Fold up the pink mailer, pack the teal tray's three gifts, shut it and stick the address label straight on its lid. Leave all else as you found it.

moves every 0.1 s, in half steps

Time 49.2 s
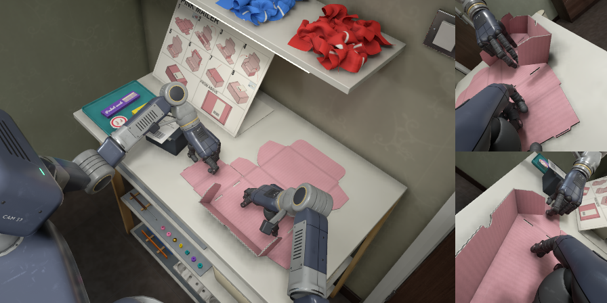C549 R529727387499600503436497577096t515490623i523606624m506606625r490540566l478539560e542685292 L489732431506600495428508568030t516485607i516423607m506457574r490460566l479461560e417710407

Rt501504501 L503490497
L500490500t501499500
L495496504
L497506505
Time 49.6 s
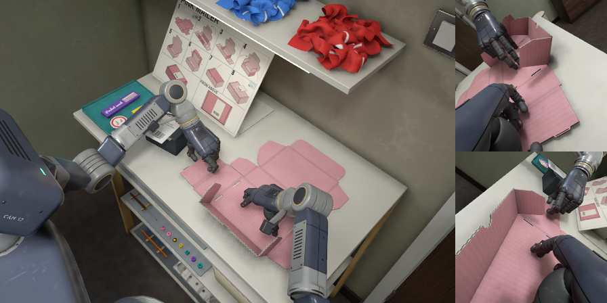C549 R529727387499600503436497577096t515490623i523606624m506606625r490540566l478539560e542685292 L489731431507600494428509569029t516484607i516423607m506457574r490460566l479461560e417709408

L498514504
L503512497
L506504492
L506504492t499500500
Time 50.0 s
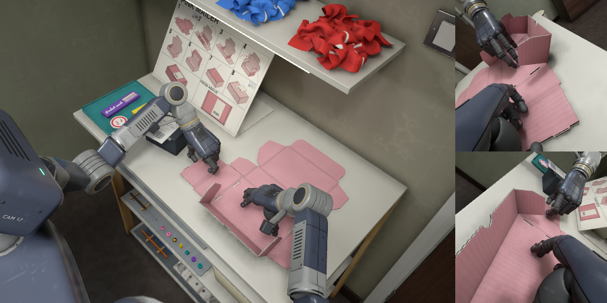C549 R529727387499600503436497577096t515490623i523606624m506606625r490540566l478539560e542685292 L489732431507600495428508568029t516484607i516423607m506457574r490460566l479461560e417710407

hold
Rm497490503 L505496496
L505488496
L506476495496500495500
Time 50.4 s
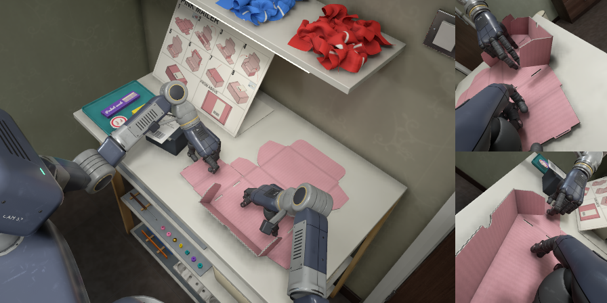C549 R529727387499600503436497577096t515490623i523606624m506606625r490540566l478539560e542685292 L489730430507600494428509568030t516485608i516423607m506457574r490460566l479461560e417710408

L509466492495500494500
Rm498490503 L512460487492500494500t499497498
L518458482491502492500
L526464472495502494500
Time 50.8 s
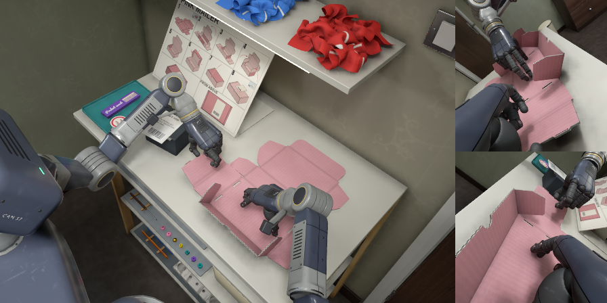C549 R529727387499600503436497577096t515490623i523606624m506606625r490540566l478539560e542685291 L492721428512599489428516568030t516485607i516423607m506457574r490460566l479461560e419708409

Rm498491503 L534472466
L538482462t500497499
L541494459
L545506457
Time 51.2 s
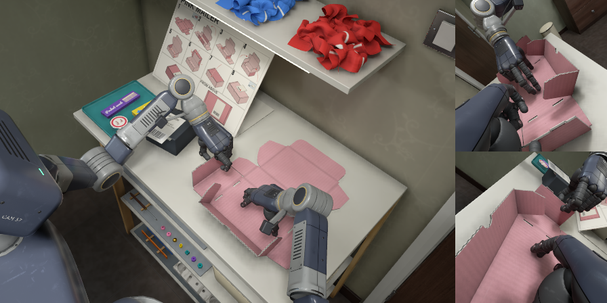C549 R529727387499600503436497577096t515490623i523606624m506606625r490540566l478539560e542685292 L500717420512599489428516568027t516482606i516423607m506457574r490460566l479461560e423707408

L545512457
L537520460t500501500
L531526466
L523528475
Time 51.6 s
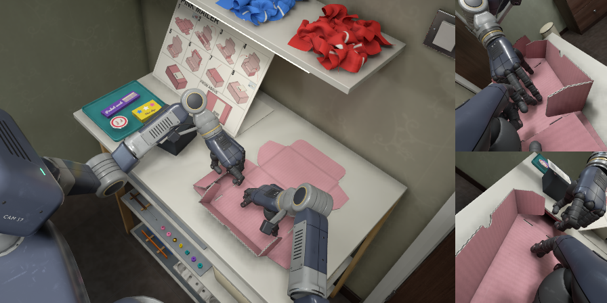C549 R529727387499600503436497577096t515490623i523606624m506606625r490540566l478539560e542685292 L507722412512599489429517568028t516483606i516423607m506457574r490460566l479461560e426709404

L515526484t500501500
Rm498491502 L508516494
hold
Lt500501500
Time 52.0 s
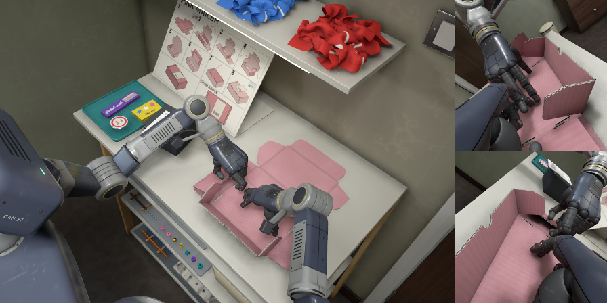C549 R529727387499600503436497577096t515490623i523606624m506606625r490540566l478539560e542685292 L509724411512599489429517568028t516483607i516423607m506457574r490460566l479461560e427710403

hold
hold
L497492505t500497500i500504501
L489484512t501488500i501512501
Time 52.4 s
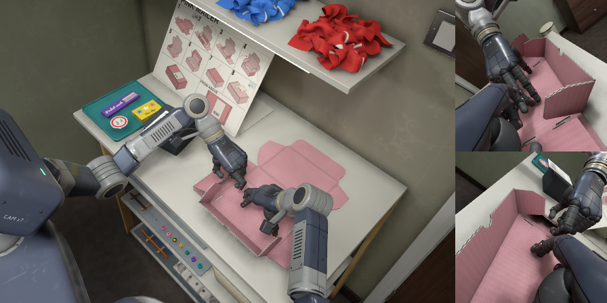C549 R529727387499600503436497577096t515490623i523606624m506606625r490540566l478539560e542684292 L508723411513599489429517568027t516483607i516425608m506457574r490460566l479461560e427710403

L480478523i501512500
L472476529t502490500i501506500
L469482534i500504500
Rm498492503 L466494534501500502500t500506499i501502499
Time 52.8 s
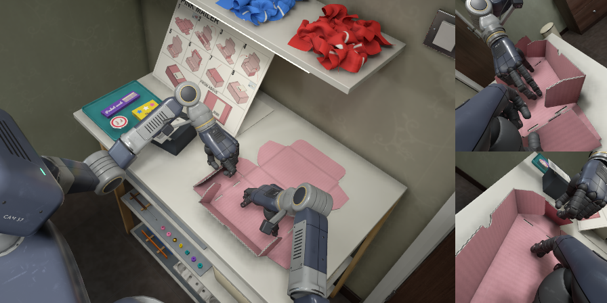C549 R529727387499600503436497577096t515490623i523606624m506606625r490540566l478539560e542684292 L502719418513599489429517568010t518471607i517435608m506457574r490460566l479461560e425708406

L465508536504500505500t499506499i501504498m500500498r500500498l500500498
L468518533505500506500t499502499i501506498m500500497r500500497
L474520528505500506500t500497499m500500497l500500497e484498511
L483516520505500506500t500496499i500504499m500500497r500499498
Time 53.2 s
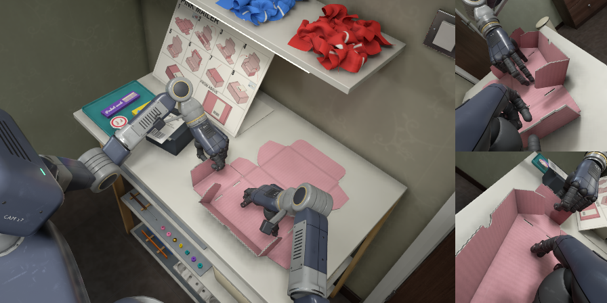C549 R529727387499600503436497577096t515490623i523606624m506606625r490540566l478539560e542685292 L495722425509599493428512568010t517474606i518441606m506457571r490460563l479461557e421708408

L492508509t501496501i499497502m500500503r500500503l500500502
Lt501498501i500497502r500500503
L500502500t501497500i500496501m500500502l500500502
Lt500498500m500500501
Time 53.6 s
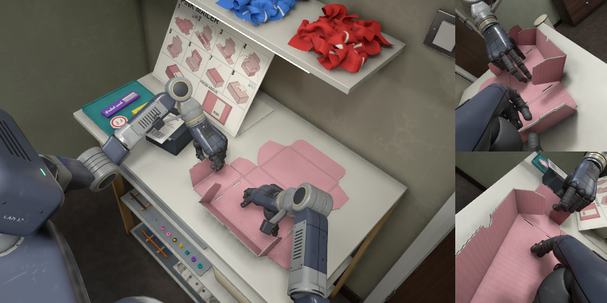C549 R529727387499600503436497577096t515490623i523606624m506606625r490540566l478539560e542685292 L494723425508599494428510569008t518470606i518437608m506457574r490460566l479461559e420708408

Li499499500
hold
Rm498492504
hold
Lt500498500i500502500
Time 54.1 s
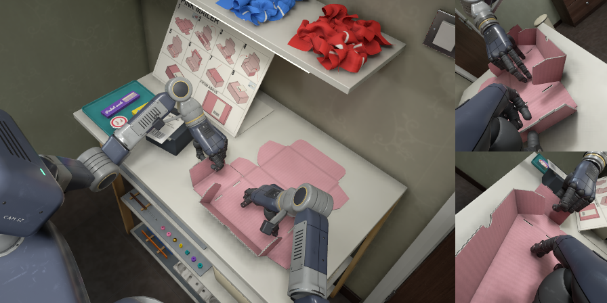C549 R529727386499600503436497577096t515490623i523606624m506607626r490540566l478539560e542685291 L494723425508599494428510569007t517469606i518437608m506457574r490460566l479461559e420708408

Lt500495500i501505500
Rm498491502
Lt500501500i500505500
Li500505500
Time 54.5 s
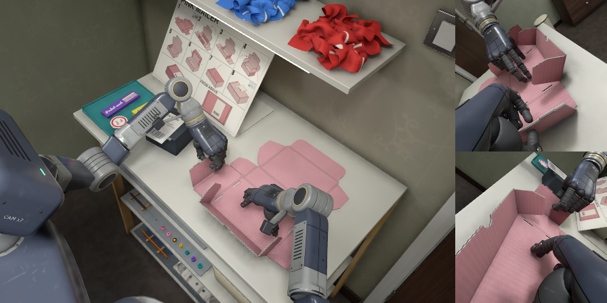C549 R529727387499600503436497577096t515490623i523606624m506606626r490540566l478539560e542685291 L494723425508599493428510569003t517468607i518442608m506457574r490460566l479461559e420708408

Li500505500
Rm498492502 Li501505500
Lt500499499i500501499
Lt501496498i501503498m500500499r500500499
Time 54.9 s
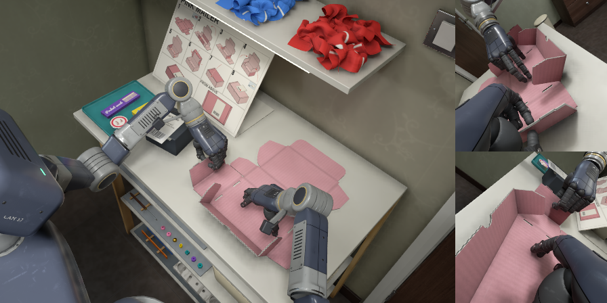C549 R529727387499600503436497577096t515490623i523606624m506606625r490540566l478539560e542685292 L494723425508599493428510569001t517468606i519446608m506457574r490460566l479461559e420708408

Lt500495500i500503500m500499500r499500500
Lt500499500i500501500
Lt500498499i500502499m500500499r500500499l500500499
Lt501495497i501504497m500500497r500500497l501500497
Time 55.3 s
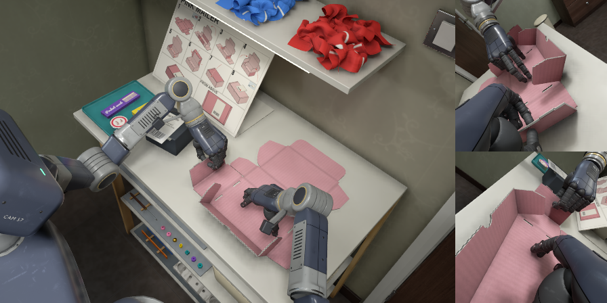C549 R529727387499600503436497577096t515490623i523606624m506606625r490540566l478539560e542685292 L494723425508599494428510569000t517466606i519449607m507456573r490459565l478461559e420708408

L503494500501500504500t501493497i501505497
L505486496505500506500t501493497i501506497m500500497r500500497
L509474492512500511500t500492497m500500497r500500497l501500498
L514466488514498517500i501506497m500500497l500500498
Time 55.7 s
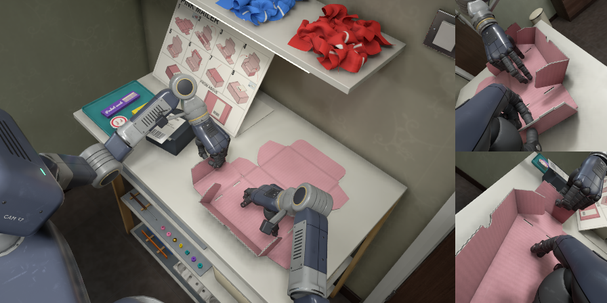C549 R529727387499600503436497577096t515490623i523606624m506606625r490540566l478539560e542685292 L495719424501600499428501569000t517465606i519450607m507456570r490460561l479461556e422706410

L520462483516498518500i502507496m500500497r500500497l500500498
Rm497492503 L521462479518500518500t501492496m500500497l500500498
L525466476518500518500t501491496i502508495m500500497r500499497l500499498
L528470474516500518500e536458511
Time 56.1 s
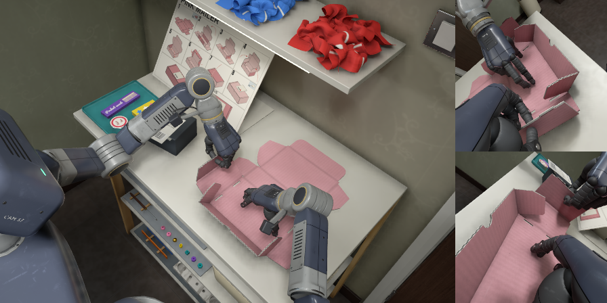C549 R529727387499600503436497577096t515490623i523606624m506607625r490540566l478539560e542685292 L500711420487598513428482567000t517464606i519449608m507456566r490459558l478460553e430699412

L520480480510500512500t501492496m500500497r500499498l500499498e523468512
L508490494
Rm498492503
L500498503500500500500i502509494m500499499r500499499l500499499
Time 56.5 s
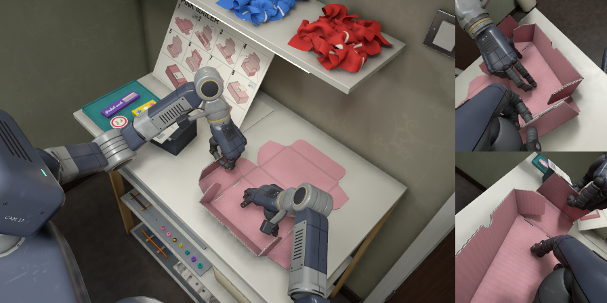C549 R529727387499600503436497577096t515490623i523606624m506607625r490540566l478539560e542685292 L501709418483597516429477567000t517463607i519449608m507456564r490459557l478459551e433695413

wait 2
Lt501493496i502508494r499499499
Lt501497499i501504498r500499500
L500496503t500501500i500499500r500501500
L501492504t500502500i500498500r500501500e495488510
